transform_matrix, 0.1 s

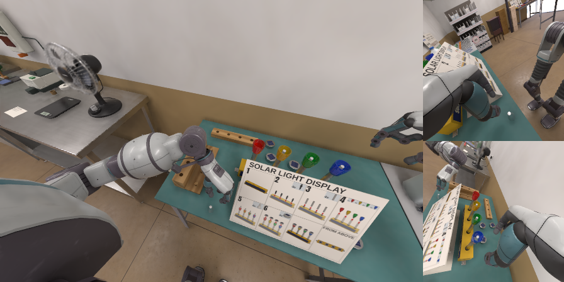R 582 -384 364, 0 0 -100, 48 88 0, 37, tips 21 19 153, 21 97 154, 9 55 92. L 353 79 134, -15 2 -99, 12 99 0, 13, tips 21 -34 153, 23 -81 155, 8 -54 93. Base. Camera 159 27 691, 62 23 -75, 35 -94 0
right matrix: -0.878 0.478 0.004 0.582 0.478 0.878 0.003 -0.384 -0.002 0.005 -1.000 0.364; gripper: 0.037; thumb: 0.021 0.019 0.153; index: 0.021 0.097 0.154; middle: 0.009 0.055 0.092
left matrix: -0.981 0.120 -0.152 0.353 0.119 0.993 0.015 0.079 0.153 -0.003 -0.988 0.134; gripper: 0.013; thumb: 0.021 -0.034 0.153; index: 0.023 -0.081 0.155; middle: 0.008 -0.054 0.093
base: 0.000 0.000 0.000

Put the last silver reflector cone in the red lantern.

right matrix: -0.879 0.478 0.003 0.582 0.478 0.879 0.002 -0.384 -0.002 0.003 -1.000 0.363; gripper: 0.036; middle: 0.009 0.055 0.093
left matrix: -0.977 0.134 -0.167 0.339 0.132 0.991 0.020 0.091 0.168 -0.003 -0.986 0.095; gripper: 0.012; index: 0.023 -0.082 0.155; middle: 0.009 -0.054 0.093
